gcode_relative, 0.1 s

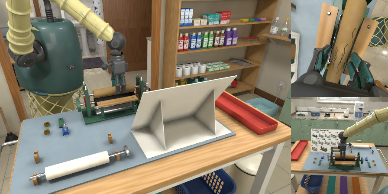R 702 -61 1002, 0 -2 -100, -87 49 0, 62. Base. Camera 1389 -724 1439, -54 70 -46, 79 61 0

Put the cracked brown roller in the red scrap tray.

G91 G1 X0.2 Y0.0 Z-0.8
